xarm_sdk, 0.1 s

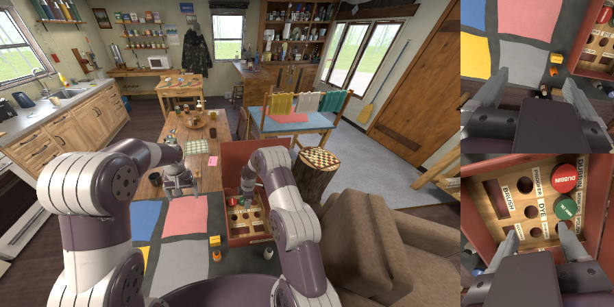R 500 -158 162, 1 0 -100, 100 -1 1, 68. L 433 132 357, 0 0 -100, 0 -100 0, 94. Base. Camera 28 -11 897, 77 -10 -63, -13 -99 0
right.set_servo_cartesian([500.5, -158.1, 161.5, 179.6, -0.2, 89.7])
right.set_gripper_position(616)
left.set_servo_cartesian([432.8, 131.7, 356.7, 180.0, 0.1, 0.0])
left.set_gripper_position(850)
base.move(0.0, 0.0, 0.0)

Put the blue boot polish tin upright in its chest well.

right.set_servo_cartesian([464.5, -187.6, 161.6, 180.0, 0.0, 89.7])
base.move(-0.2, 0.1, 0.0)
